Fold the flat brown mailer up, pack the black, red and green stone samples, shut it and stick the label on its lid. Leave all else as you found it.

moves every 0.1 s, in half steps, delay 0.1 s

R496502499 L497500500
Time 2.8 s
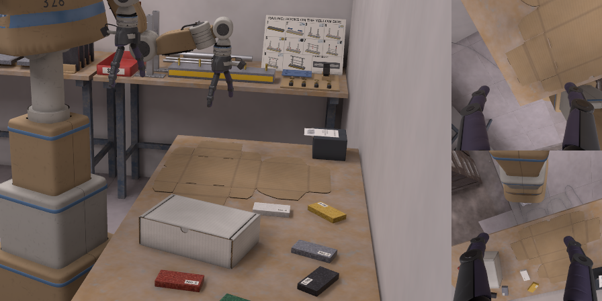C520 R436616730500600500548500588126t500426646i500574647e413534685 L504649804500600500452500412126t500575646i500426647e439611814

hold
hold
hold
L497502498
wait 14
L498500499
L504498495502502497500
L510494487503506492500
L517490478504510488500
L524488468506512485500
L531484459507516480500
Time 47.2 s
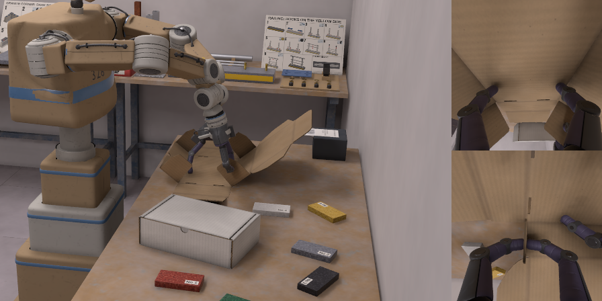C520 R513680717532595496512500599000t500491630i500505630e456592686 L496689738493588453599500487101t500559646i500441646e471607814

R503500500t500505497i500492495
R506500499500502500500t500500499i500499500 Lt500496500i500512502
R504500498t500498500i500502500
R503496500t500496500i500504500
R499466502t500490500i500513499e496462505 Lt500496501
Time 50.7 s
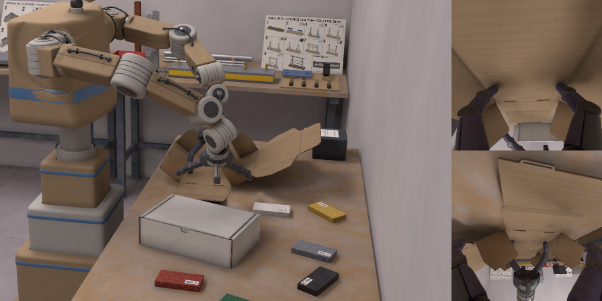C520 R500681704495577564400495498126t500399627i500601629e448601664 L496689738493588453599500487101t500559646i500442646e471607814

R504538528500498500500
R504538528
R503536535
R504534541500498497500
R504522538501496496500 Lt500494502
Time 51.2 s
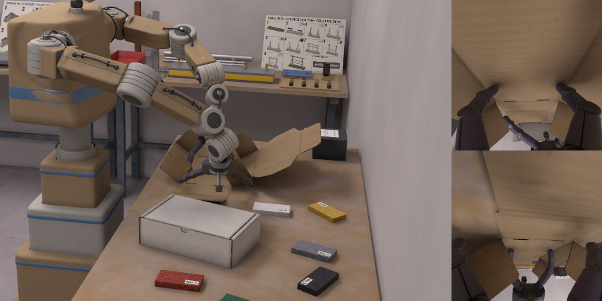C520 R502691713494577564400495497126t500399627i500601629e451609671 L496689738493588453599500487101t500559646i500442646e471607814

R501510531499496494500
R495500519501498488500
R490492513503500482500 Lt500494501i500515502
R483488510506500479500
R476486512509500482500
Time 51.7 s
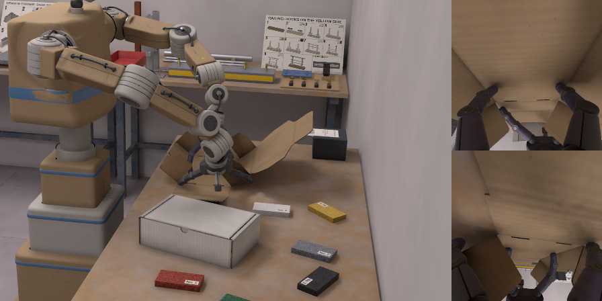C520 R500691718502576566400507496126t500399626i500601629e448607665 L496689738494588453599500487100t500559647i500441646e471606814

R472488514512500484500
R471494515514502485500
R472498517512502491500
R475498516511504496500
R484500518511508498500 Lt500494500
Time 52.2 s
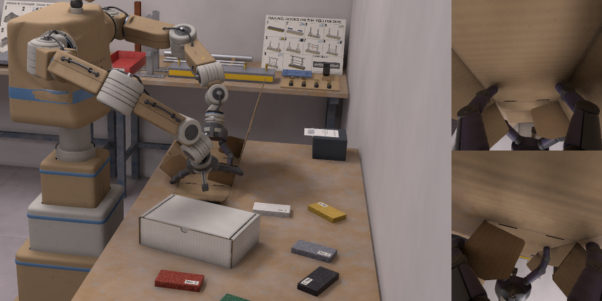C520 R494688721512568572401516501126t500398626i500601629e441609655 L496689738494588453599500487100t500558646i500441647e471606814

R491502518510512500500 Li500516502
R495500516510508503500
R498494516511504508500t500501501i500498502
R499488514510504513500t500505503i500492506
R502482514511506516500t500508506i500487510
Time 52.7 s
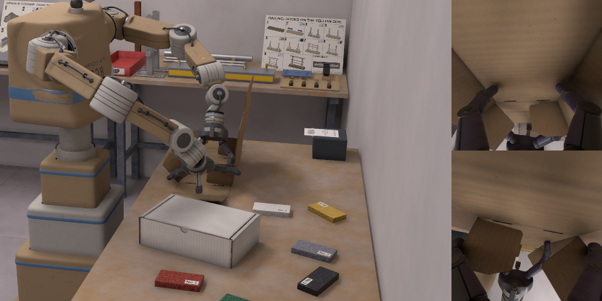C520 R493687723515560578401512509126t500399626i500603628e437612652 L496689738493588453599501486100t500558646i500441646e471606814

R504480511514504515500t500508506i500484511
R507482508515504514500 Lt500495501
R507484508514502511500i500488508 Li500516502
R505488506514502508500i500491506
Rt500506504i500488507 Lt500495502
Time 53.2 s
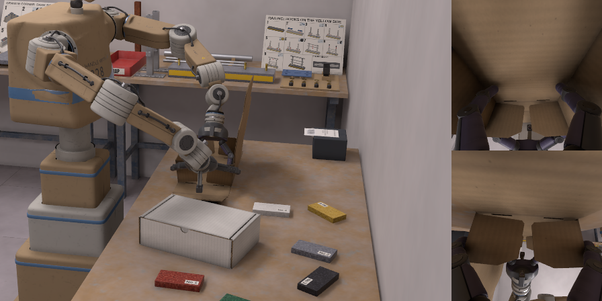C520 R494683724510551585401501511126t500404630i500596633e437615653 L496689738493588453599501486100t500559646i500442646e471606814

R504498505503502502500t500506504
R502498504t500506504
Rt500506504i500490506
Rt500506505i500490506 Lt500495501
Rt500506504i500489506
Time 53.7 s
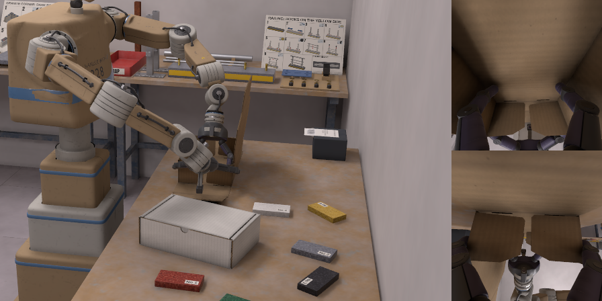C520 R494682724510550586401500512126t500408633i500592635e437615652 L496689738494588453599500487100t500558647i500442646e471606814

Rt500506504i500489506
Rt500508505i500487506
Rt500508505 Lt500495500i500515502
Ri500488506
R502502507
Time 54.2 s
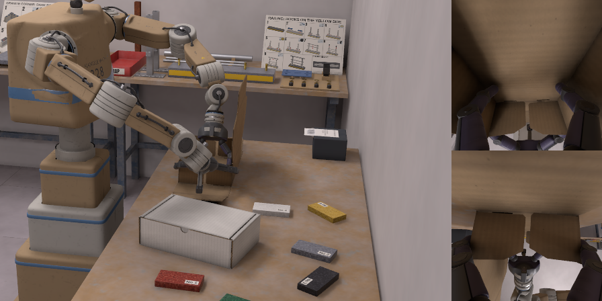C520 R494682724511550586401500512126t500411635i500588637e437615652 L496689738493588453599500486100t500558646i500442646e471606814

Ri500488506 L496520502
L496490502
L496446502
Rt500505503 L499406502t500500501i500501500
Ri500490505 L498392506t500501500i500501499
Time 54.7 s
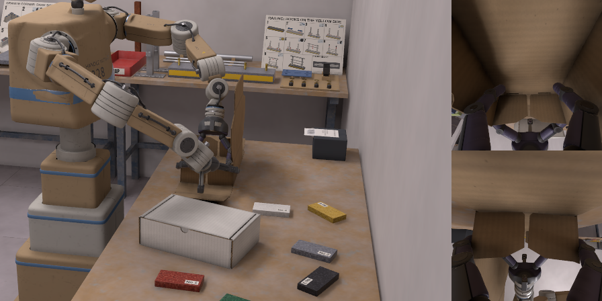C520 R495682724511550586401500512126t500412636i500586638e437615652 L497678738494588454599500487083t500554647i500455648e472599817

Ri500490505 L499416532498496499500t500491499i500502498e509430544
L502448567497492500500t500488499i500502499e514448578
L509474594496490502500t500494499i500502499
L510490606496490502500t500498500
L509502607496490502500
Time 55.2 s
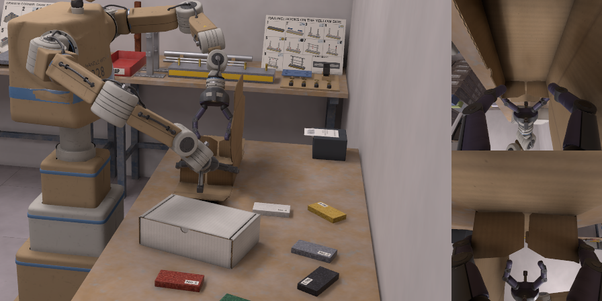C520 R494682724510550586401500512126t500412636i500586638e437615652 L498664754497587451600499494072t500546646i500457647e475589833

L510504606496490502500t500498500
L510502606497490500500t500499500i500504500
L510502606496490499500t500498500i500499500
L513506605494490501500t500499500i500499500e471496588
L515514602494488501500e467498580
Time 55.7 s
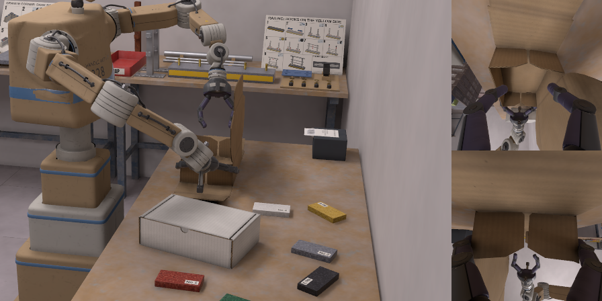C520 R494682724511550586401500512126t500412636i500586638e437615652 L502664785503585447600499505069t500544646i500458646e470590867

L520518603494486501500
L521522599493486500500
L522524600493486500500
L521526599491486498500
L521532594492484494500
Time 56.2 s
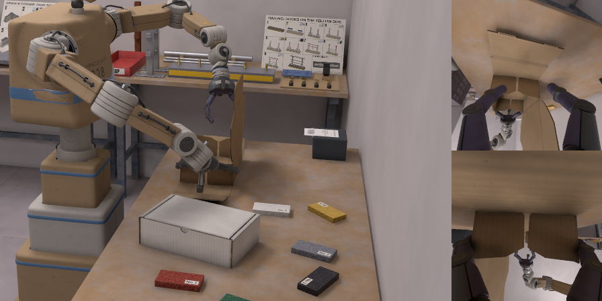C520 R494682724511550586401500512126t500412636i500586638e437615652 L508670813511581442598500518070t500544646i500457646e459595887

L520540583494486488500
L520554563494486478500
L516566542497486468500
L509550522498490473500
L502522507500496487500
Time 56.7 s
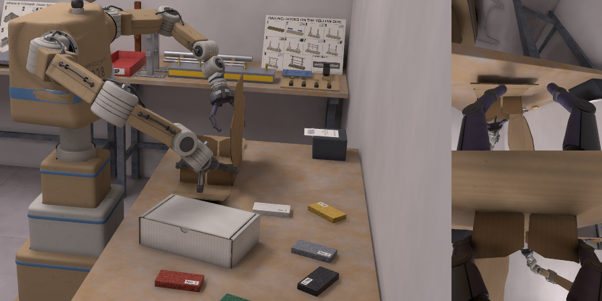C520 R494682724511550586401500512126t500412636i500586638e437615652 L514682828531574441594484529070t500544646i500457646e450603895

hold
hold
hold
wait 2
L498500496
hold
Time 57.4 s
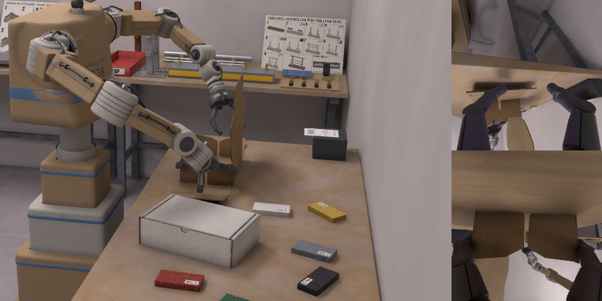C520 R494682724511550586401500512126t500412636i500586638e437615652 L514683828534573441593481530070t500544646i500457646e449605896

hold
L507512500498502499500e512494491
Rt500502501i500496502 L516522502498504499500
Rt500501500i500499500 L512522497
Ri500499500 L502520491
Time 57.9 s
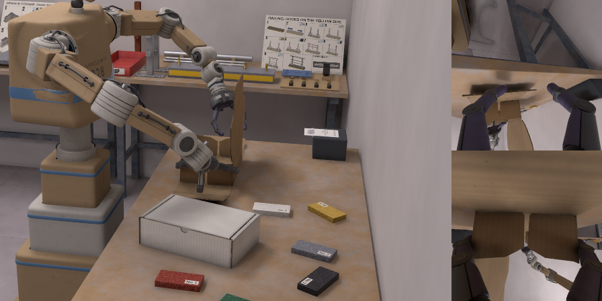C520 R494682724511550586401500512126t500411636i500586638e437615652 L516685828533573440594481529070t500544646i500457646e451606895

Rt500501501 L496512485
Rt500499500i500496502 L496504479
Rt500507505i500484508 L495500476
Rt500516508i500472511 L495500476502498501500
Rt500517508i500472510 L495494481505496504500
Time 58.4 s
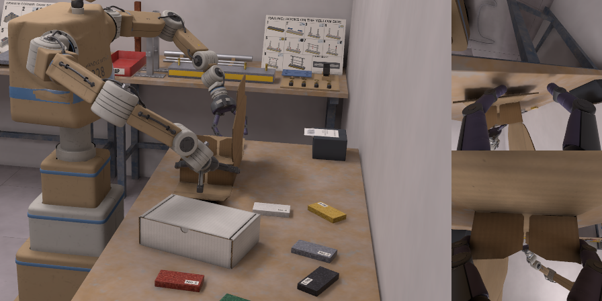C520 R494682724510550586401500512126t500410636i500585638e437615652 L516687823533573440594481529069t500544646i500458646e453607892

Rt500512506i500480508 L494484485505492506500t500499500i500501500
Rt500508505i500485507 L492476487506484509500t500495500i500506500
Rt500507504i500488506 L491470486509476512500t500496500i500501500
Rt500506503i500489505 L489468479511472516500t500494500i500508500
Rt500504503i500493504 L486468472511470518500t500499500i500500501
